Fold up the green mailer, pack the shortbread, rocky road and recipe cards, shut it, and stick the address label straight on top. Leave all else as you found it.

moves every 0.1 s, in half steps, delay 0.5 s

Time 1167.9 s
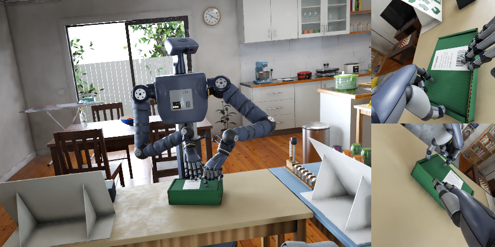C512 R498647625504600505506504400029t556604574i525641600m503654601r482642601l462621588e424625675 L517641580501600500585499552040t516491624i515415625m506457574r490460566l479461560e596595644

R500500500i501504495m500501499r500502498l499503496 Lt501513500i501493501
R499472502i500506493m499501498 Lt501523498i501483499
R488450498499502502500i499505494m498500499l499503496 L508522506t502526497i502477497
R465446495483504502500i500501499m499502497r499501498e476496491 L509502508t502528495i501484497
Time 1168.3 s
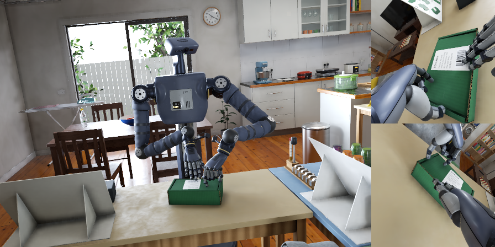C512 R498647625504600505505504400028t556604574i526640601m505653602r482643600l462619590e424625675 L517641580501600500585499552040t516491624i515415625m506457574r490460566l479461560e596595644

R446456497473508504500i500499501m500502497e448494497 L515474507t501520494i499495499
R450470498476508504500 L525448504t498504499i499500500
R474488500r500501498 L526448506t497494503
Rr500501498 L517472504
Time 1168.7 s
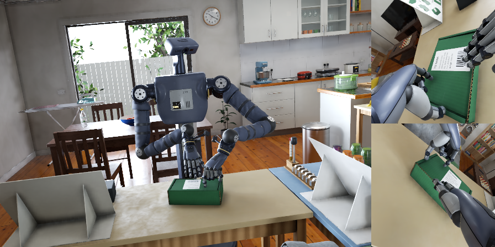C512 R497642626504600505505505400030t556604574i527644596m505653603r483645597l461622586e425625674 L516641580501600500586500552052t516496625i515403625m506457574r490460566l479461560e596596644

R501502498m500503497r500502497
R501502498500500500500r500502497 Lt500497501
Rm500503496
Rm500502497
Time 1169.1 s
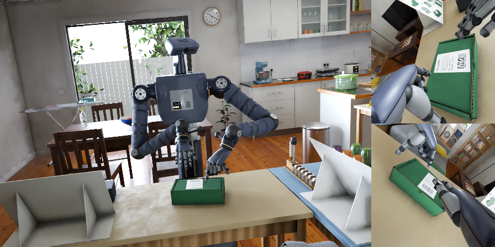C512 R487634624501599489500489401029t556604574i527644597m505651605r482644599l461623585e417624674 L521633582500600500586500552078t516518621i515395624m506457574r490460566l479461560e602591646

Rm500500499
R500500503m500499501
R499500504
hold
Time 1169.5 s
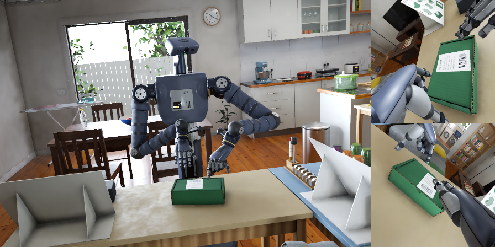C512 R488634624501599489500489401030t556604574i527644597m505654602r482642601l461623585e417624674 L522632582500600500586500552071t515512623i515395624m506457574r490460566l479461560e602590646

hold
hold
hold
hold
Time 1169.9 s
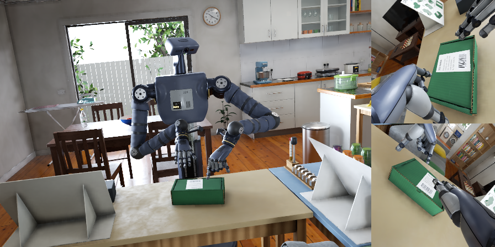C512 R487634625501599489500489401030t556604574i527644597m505654602r483642601l461623585e417624674 L522632582500600500586500552071t515512623i515395624m506457574r490460566l479461560e602590646

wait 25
R483478492 L520476501
R467456484 L539452503
R464450481 L546442503
R467454481 L543448504
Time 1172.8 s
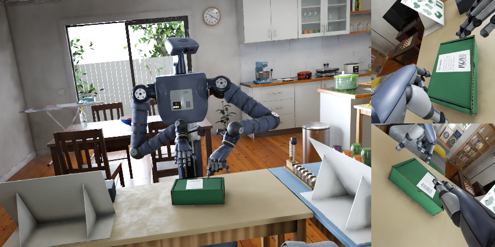C512 R487634625501599489500489401030t556604574i527644597m505653602r483642601l461623585e417624674 L522632582500600500586500552071t515512623i515395624m506457574r490460566l479461560e602590646

R479470488 L527468501
hold
hold
hold
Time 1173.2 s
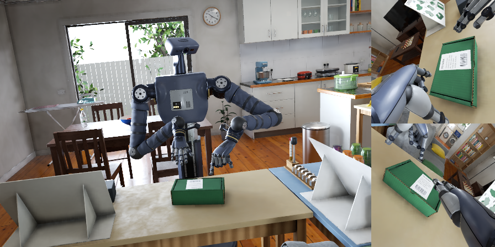C512 R483628623501599489500489401030t556604574i527644597m505653602r483642601l461623585e415624673 L528625582500600500586500552071t515512623i515395624m506457574r490460566l479461560e605587647

hold
hold
hold
hold
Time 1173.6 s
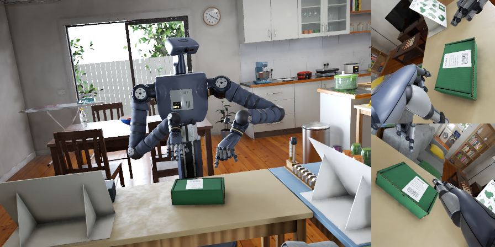C512 R479623621501599489500489401030t556604574i527644597m505653602r483642601l461623585e415623670 L533620582500600500586500552071t515512623i515395624m506457574r490460566l479461560e609582649

hold
hold
hold
hold
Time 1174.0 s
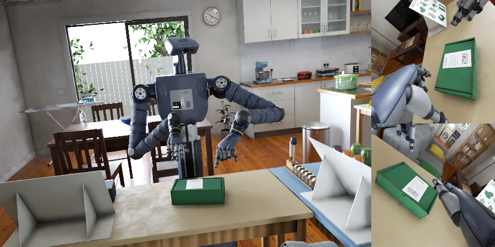C512 R479623621501599489500489401030t556604574i527644597m505653602r483642601l461623585e415623670 L532620582500600500586500552071t515512623i515395624m506457574r490460566l479461560e609582649

hold
hold
hold
hold
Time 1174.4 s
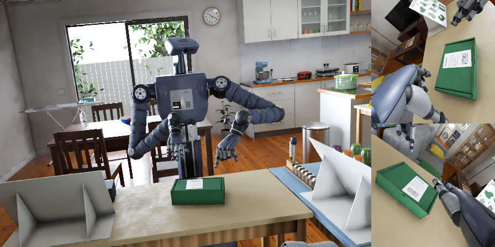C512 R479623621501599489500489401030t556604574i527644597m505653602r483642601l461623585e415623670 L532620582500600500586500552071t515512623i515395624m506457574r490460566l479461560e609582649

done
